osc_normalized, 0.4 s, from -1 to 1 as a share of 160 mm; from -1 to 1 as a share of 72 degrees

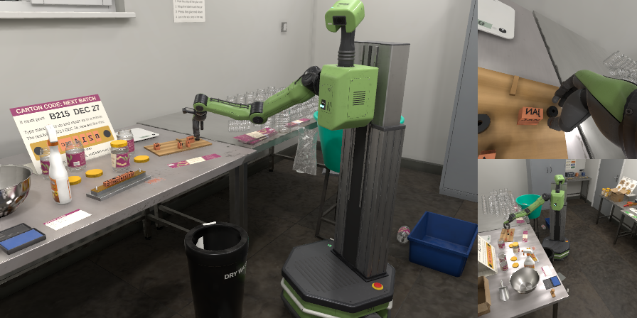R 485 -625 36, 0 0 -100, -18 -98 1, 31, tips 15 24 124, 23 70 126, 6 70 125, -10 40 67. Base. Camera 1043 1327 614, -35 -87 -33, -93 38 -1

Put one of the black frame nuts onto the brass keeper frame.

[0.000, -0.004, -0.052, 0.000, 0.000, 0.000, 0.36, 0.000, 0.000, 0.000, 0.000, 0.000, 0.000, 0.000, 0.000, 0.000, 0.000, 0.000, 0.000, 0.000, 0.000, 0.000]
